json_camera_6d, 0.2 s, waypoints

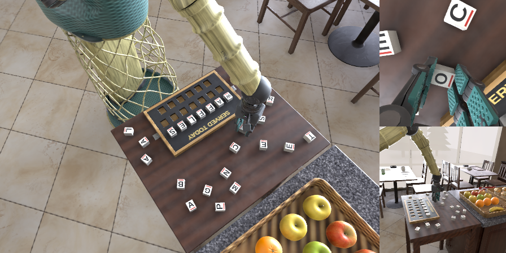R 202 1 967, 4 47 88, -85 -44 28, 29. Base. Camera 1768, -4 -46 -89
{"arm": {"position": [0.202, 0.001, 0.967], "rotation": [-0.518, 0.767, -0.379, -0.854, -0.441, 0.275], "gripper": 0.029}, "base": [0.000, 0.000, 0.000]}

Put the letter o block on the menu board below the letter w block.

{"arm": {"position": [0.198, -0.017, 0.948], "rotation": [-0.529, 0.761, -0.376, -0.847, -0.451, 0.281], "gripper": 0.021}, "base": [0.000, 0.000, 0.000]}
